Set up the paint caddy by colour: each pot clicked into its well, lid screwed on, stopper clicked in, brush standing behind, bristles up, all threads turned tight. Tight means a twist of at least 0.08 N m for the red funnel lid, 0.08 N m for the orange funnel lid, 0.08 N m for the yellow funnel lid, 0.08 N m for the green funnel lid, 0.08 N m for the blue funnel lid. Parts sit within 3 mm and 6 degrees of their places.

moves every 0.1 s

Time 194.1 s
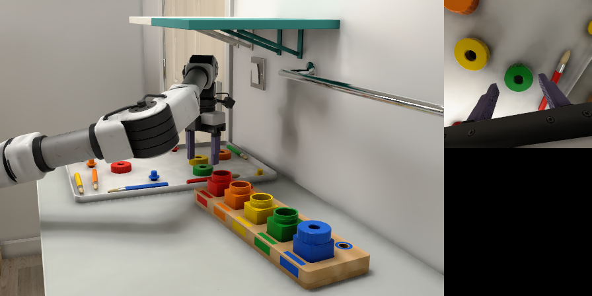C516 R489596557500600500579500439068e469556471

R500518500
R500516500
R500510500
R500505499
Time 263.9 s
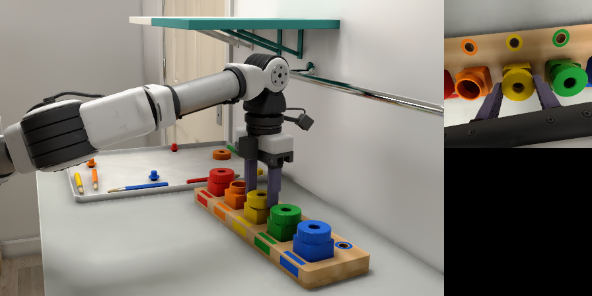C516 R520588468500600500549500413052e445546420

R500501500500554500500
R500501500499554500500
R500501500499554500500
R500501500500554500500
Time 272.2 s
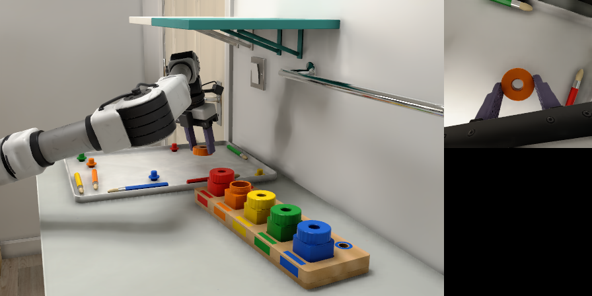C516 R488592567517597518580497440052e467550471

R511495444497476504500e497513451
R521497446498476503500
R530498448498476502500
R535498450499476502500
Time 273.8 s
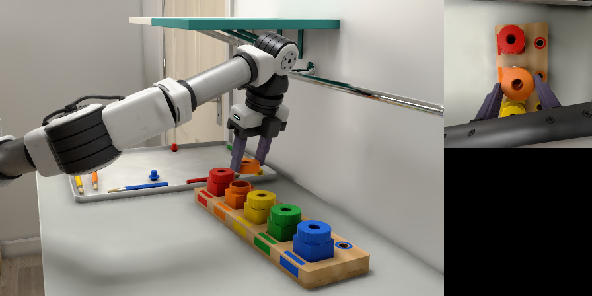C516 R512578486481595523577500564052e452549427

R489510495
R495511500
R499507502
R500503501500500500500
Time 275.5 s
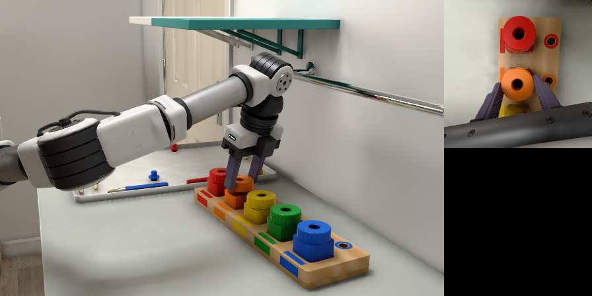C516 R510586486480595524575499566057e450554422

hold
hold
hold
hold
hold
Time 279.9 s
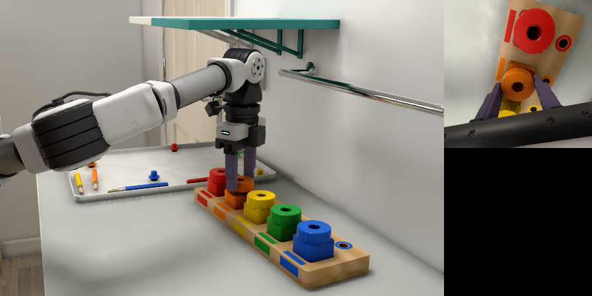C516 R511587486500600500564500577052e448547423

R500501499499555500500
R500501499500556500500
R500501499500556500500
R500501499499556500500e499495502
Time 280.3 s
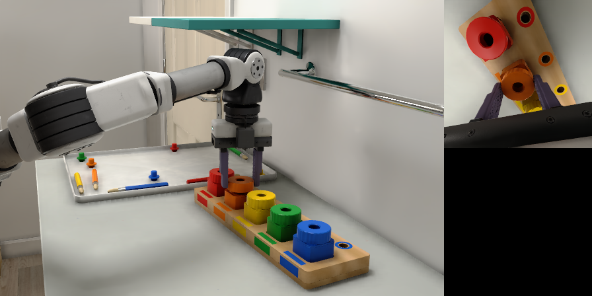C516 R510587486500600500600500507052e446542424

R500501499499556500500
R500502499499556500500e499496501
R500502499499556500500e501502500
R501502499499555500500
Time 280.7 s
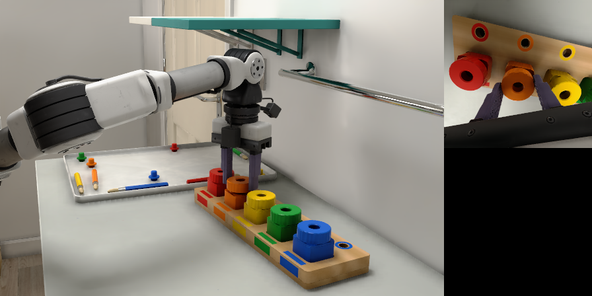C516 R510587486500600500574500432052e445541424

R501502499499555500500e502504500
R501502499499556500500
R501502499499556500500e500499500
R501502499499556499500e501503499
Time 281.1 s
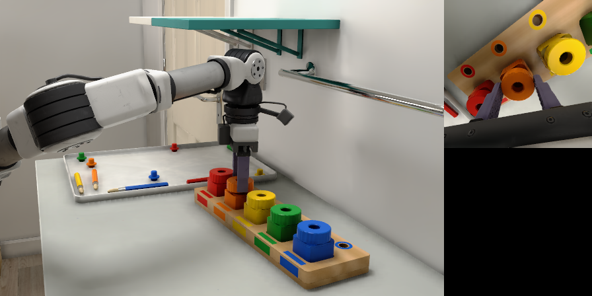C516 R510587486500600500502500400052e445541424

R501502499499556500500
R501502499499556500500e502504500
R501502499498555500500
R501502499499555500500e500499501
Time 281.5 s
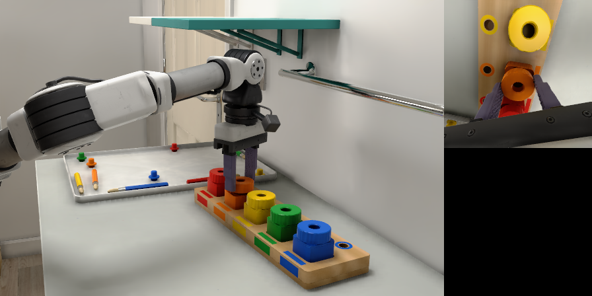C516 R511587486500600500429500430052e445541424

R500502499499556500500e501502500
R500502499499556500500
R500502499499556500500e499496501
R500502499499554500500e502503500
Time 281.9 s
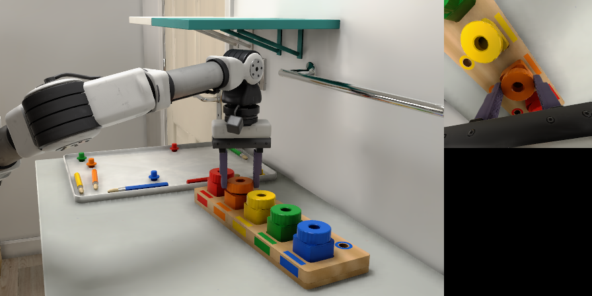C516 R510587486501600500400501504052e445540424

R501502499500546500500
R501502499500536500500
R501502499500521500500
hold
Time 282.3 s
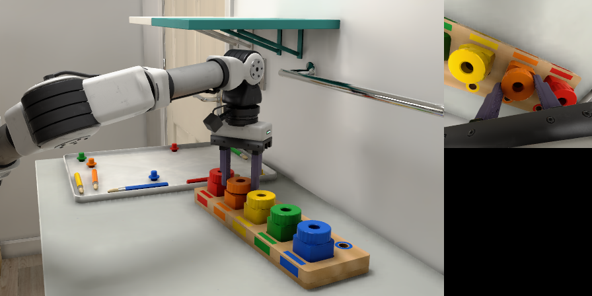C516 R510587486500600500411500546052e445539424

hold
R500502500499500500500
hold
hold
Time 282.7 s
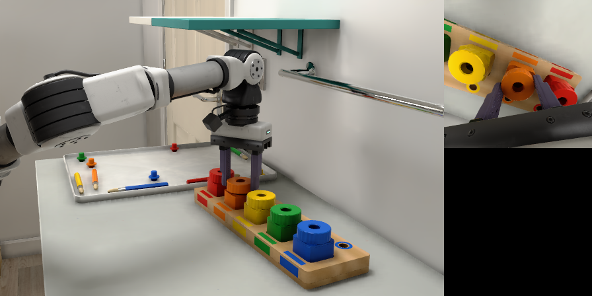C516 R510587486500600500411500546052e445539424

R501502499500499500511
hold
hold
hold
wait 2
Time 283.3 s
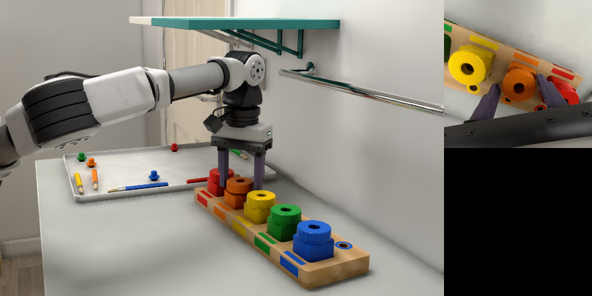C516 R511588486500600500411500546063e445539424

R499499501500498500500
R499500501500487500500
R500500500500473500500
R500500500500459501500
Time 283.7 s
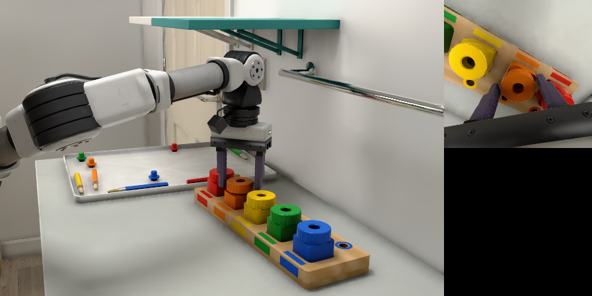C516 R511588486501600500404501528063e445540424

R500500501500451501500
R500500501500447500500e507516498
R500500500500446500500
R500500500501446500500
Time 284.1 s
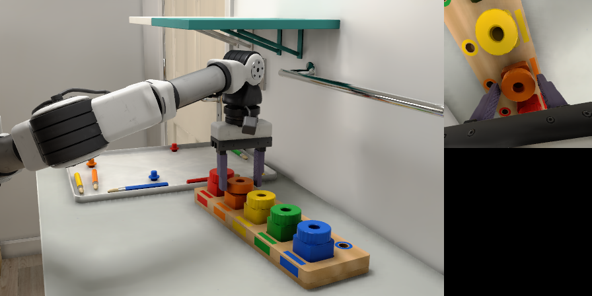C516 R510588486500600500410500455063e448547423

R500499500500446500500
R500500500500446500500
R500499500500446500500
R500500500500446501500e500499501
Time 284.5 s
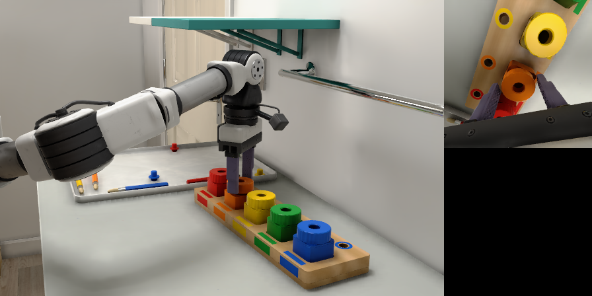C516 R511588486500600500468500405063e449551423

R500500500500446501500
R500499500500446500500
R500500500501446500500e500500500
R500500500501446500500e498494500
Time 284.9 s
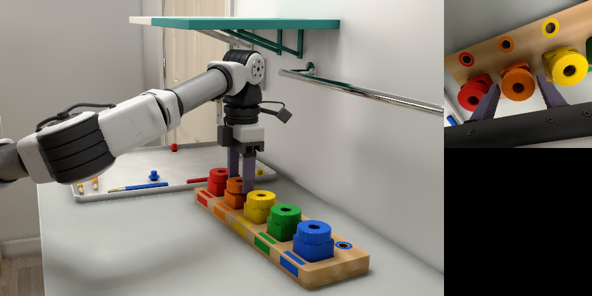C516 R511587486500600500545500411063e449551423

R500499500500446500500
R500500500500446500500e502502501
R500501500500447501500e499496501
R500500500500455501500
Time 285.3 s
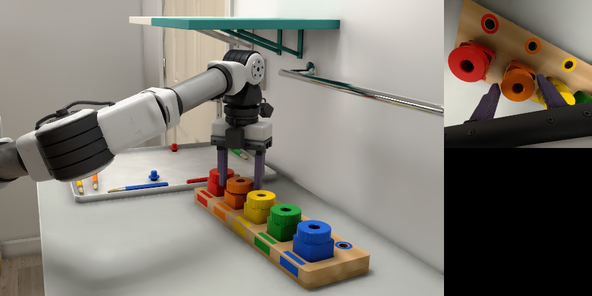C516 R511587486500600499595500468063e449550423

R500499500500465500486
R500500500501480500500
R500500500
R500500500500499500500
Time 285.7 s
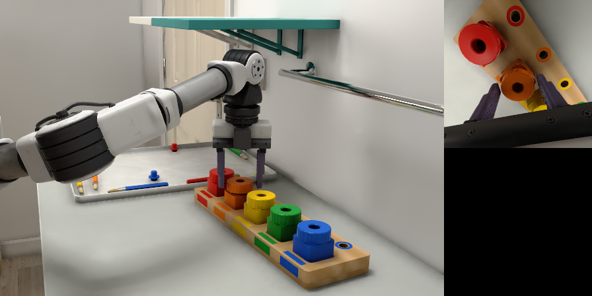C516 R510587486500600500600500501057e449551423

hold
hold
R501500500500502500500
R501500500500513500496
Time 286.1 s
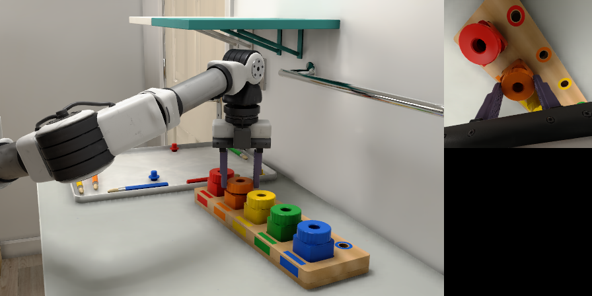C516 R510587486500600500600500500052e449551423

R501500500500527500500
R500501500500541500500
R500501500499550499500
R501501500499554500500
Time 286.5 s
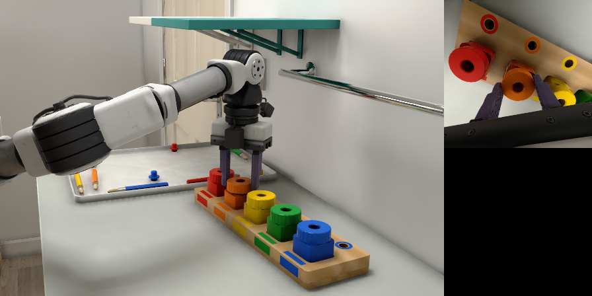C516 R510587486500600500586500449052e448548423

R501501500499554500500
R501501500499554499500
R501501500499554499500
R501502500499554499500
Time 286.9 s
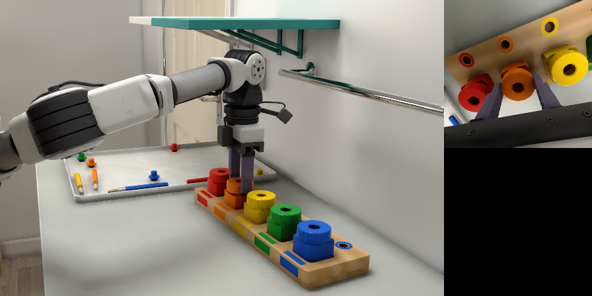C516 R510587486499600500525500403052e446542424

R500502500499554499500e500499500
R501502500499554500500
R500502500499554500500e501501501
R500502500499554500500e501502500
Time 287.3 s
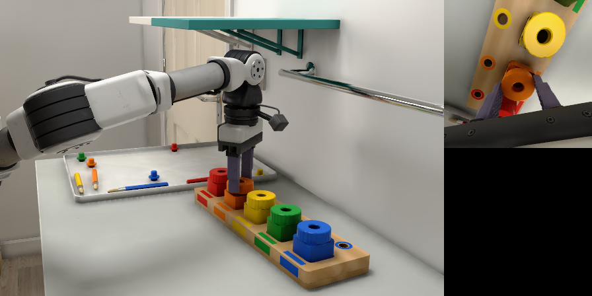C516 R510587486500600501449501414052e445541424

R500502500499554500500e501500501
R500502500499554500500e502503500
R500502500499554501500
R501502500499554501500
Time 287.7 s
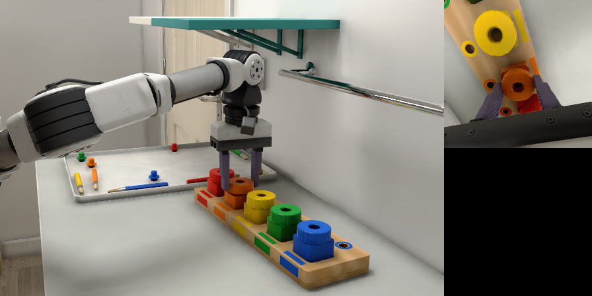C516 R510588486501600500403501476052e445542424

R501503500499553501500e497490503
R500503500499545501500e502503500
R500503500499535501500
R501502500500520501500
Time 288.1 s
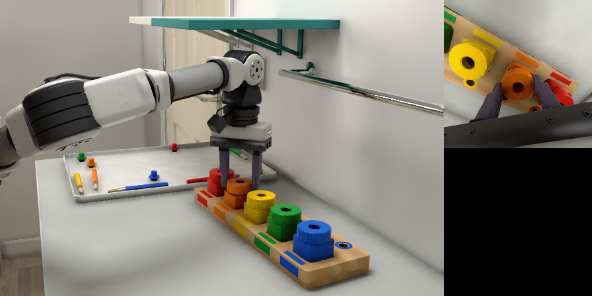C516 R510588486500600500408500540052e445540424

Re501503500
R501502500500501500500
hold
hold
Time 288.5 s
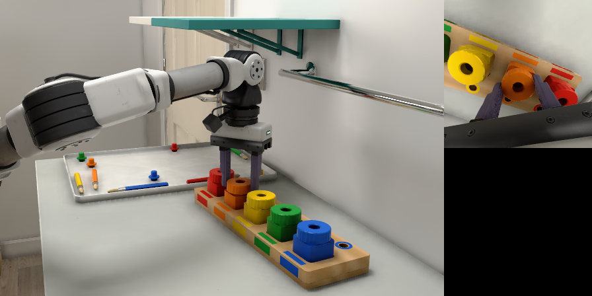C516 R510588486500600500411500546052e445540424

R501502500500499500511
hold
hold
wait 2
R500501500
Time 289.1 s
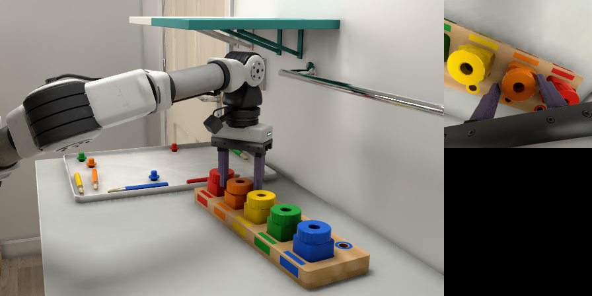C516 R511588486500600500411500546063e445540424

R499500500500498500500
R500500500500486500500
R500500500500472500500
R500500500500458501500
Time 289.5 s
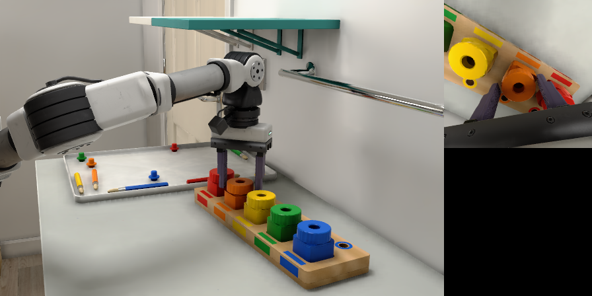C516 R511588486500600500404500527063e445542424

R500499500500448501500
R500500501500443500500
R500500500501443500500
R500500500500443500500
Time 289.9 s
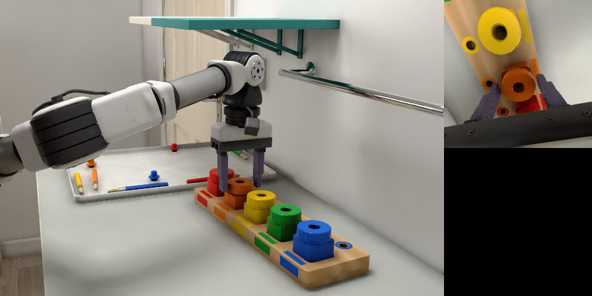C516 R511588486500600500413500451063e448547423

R500499500500443500500
R500500501500442500500
R500500500500443500500e501502500
R500500500500443501500
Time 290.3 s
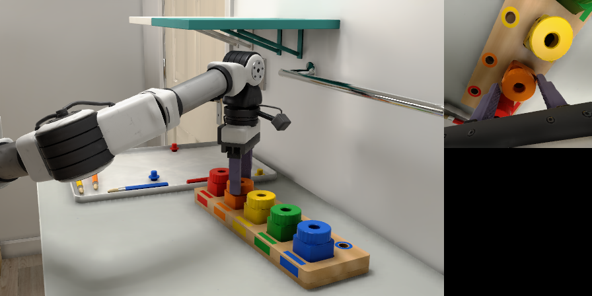C516 R511588486500600500478500402063e449550423

R500499500500443501500
R500500500501443500500e500499500
R500500500501443500500e497494499
R499499500500443500500
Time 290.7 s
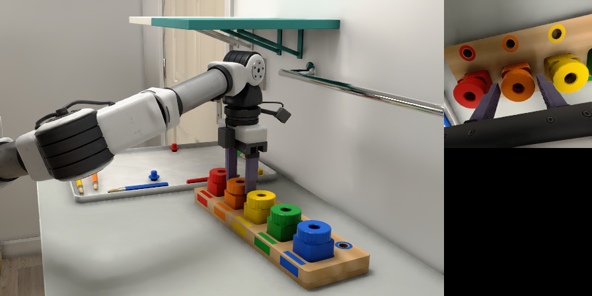C516 R511588486500600500557500418063e449550423

R500500500500442500500e502505500
R501500500500442501500e498496500
R500499500500444501500
R500499500500453500500
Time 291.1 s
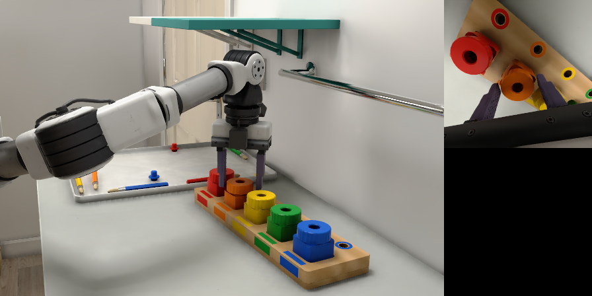C516 R511587486500600499599500487063e449550423

R500501500501463500497
R500500500501479500496
R500499500500492500500
R500500500
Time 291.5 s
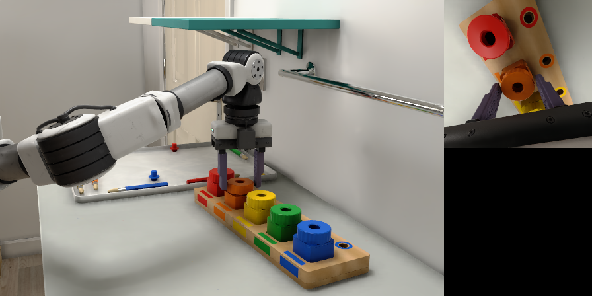C516 R511587486500600500598500522059e450552423

R500501500500500500497
hold
R500500500500501500497
hold
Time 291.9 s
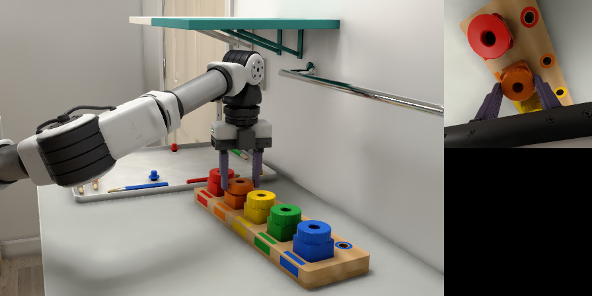C516 R510588486500600500598500522053e450552423

R500500500500500500497
hold
R501500500500502500500
R501500500500513500500
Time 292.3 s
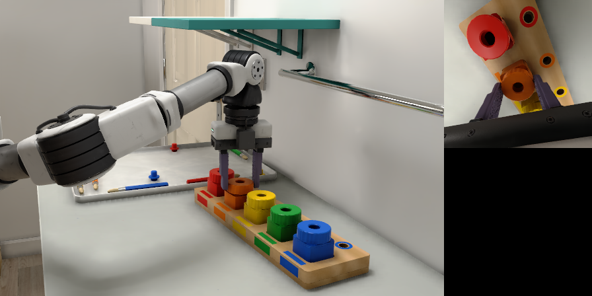C516 R510588486500600500598500519052e450552423

R501500500500527500500
R500500500500540500500
R500500500500549500500
R500500500499554500500
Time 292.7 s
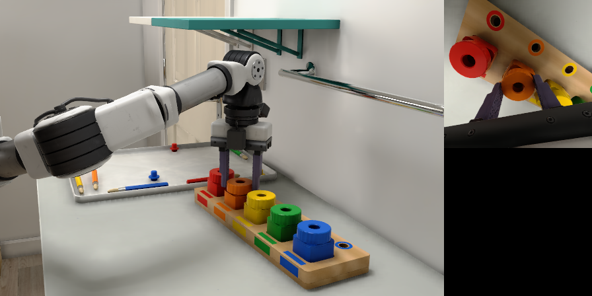C516 R510588486500600500591500460052e449549423

R500501500499555500500
R500501500500554500500
R500501500500554499500
R500501500499554499500
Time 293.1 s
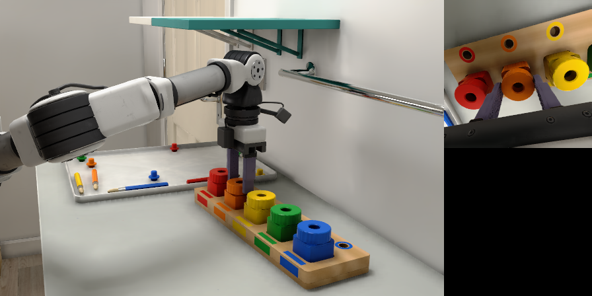C516 R510588486500600500535500406052e447544423

R500501499499554500500
R500501500499554500500e500498501
R500501500499554500500
R500502500500554500500e501504499
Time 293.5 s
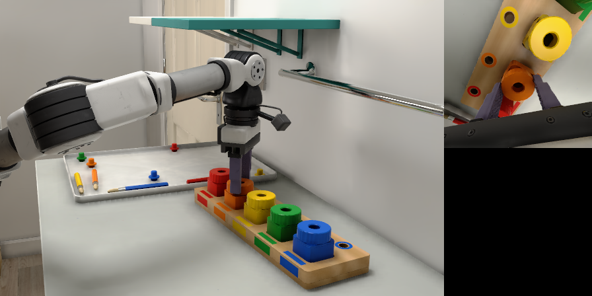C516 R510588486500600500459500409052e445541424

R500502500499554500500e502506499
R500502500499554500500
R500502500499554500500e501501500
R500502500500554500500
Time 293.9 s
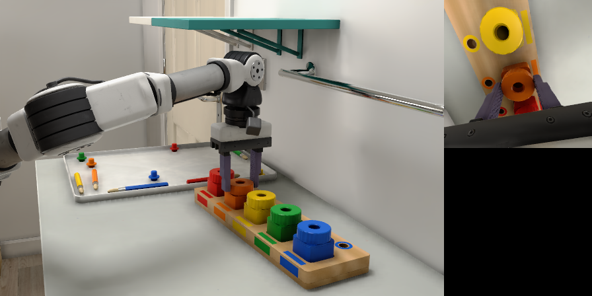C516 R510588486500600500406500465052e446542424

R500502500500553500500e498496501
R500502500499546500500
R501502500500536500508
R501501500500521500500
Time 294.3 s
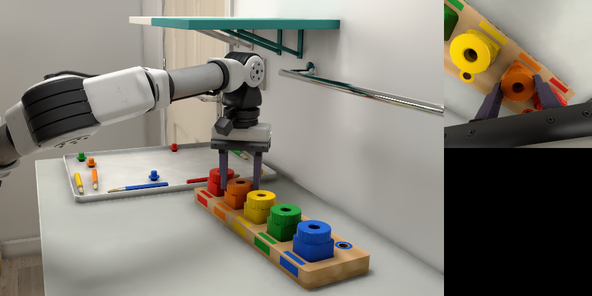C516 R510588486500600500403500523053e444539424

hold
hold
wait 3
R501501500500500500511
hold
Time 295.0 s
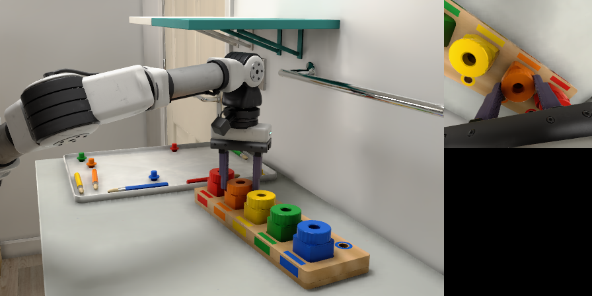C516 R510588486500600499403500526052e444538425

hold
hold
hold
hold
R500494500
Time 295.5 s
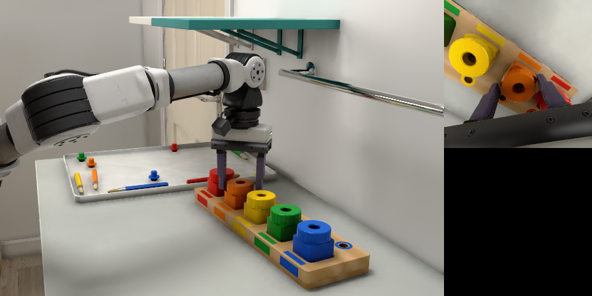C516 R511589486500600499403500526063e444538425

R500489500
R499486501
R498487502500499500496
R493491508500494500500
